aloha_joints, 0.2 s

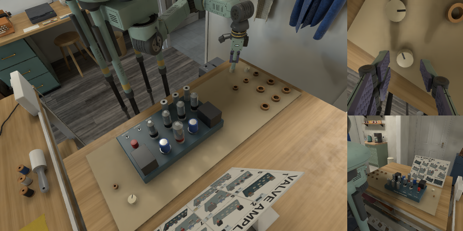R joints -102 97 79 119 79 96 132, 537 276 64, 0 0 -100, 50 -87 0, 43. Torso joints 616. Base. Camera 925 -458 655, -50 38 -77, 71 70 -12
[-1.779, 1.694, 1.381, 2.077, 1.371, 1.674, 2.303, 0.36, 0.616, 0.000, 0.000, 0.000]

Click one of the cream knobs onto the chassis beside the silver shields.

[-1.783, 1.670, 1.418, 2.093, 1.408, 1.651, 2.298, 0.31, 0.616, 0.000, 0.000, 0.000]
